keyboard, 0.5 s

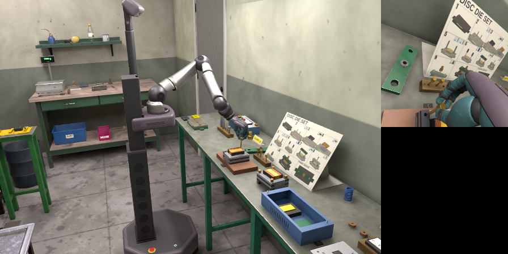R 269 635 1607, 3 100 -1, 97 -3 -23, 4, tips 15 37 124, 24 56 125, 5 57 125, -10 43 56, -22 42 51. Base. Camera 1625, -1 33 94, 100 4 0

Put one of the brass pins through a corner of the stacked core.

> a2 f16 k1 l2 x4
